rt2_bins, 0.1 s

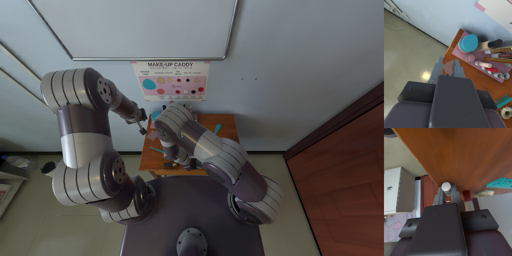R 259 -47 790, 0 -62 -78, 100 0 0, 18. L 465 286 925, 44 15 -89, 35 -94 1, 26. Base. Head 0 57. Camera 11 3 1548, 54 0 -84, 0 -100 0

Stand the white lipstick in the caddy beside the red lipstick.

0 133 130 135 137 124 127 255 128 128 128 128 128 128 184 128 128 128 128 128
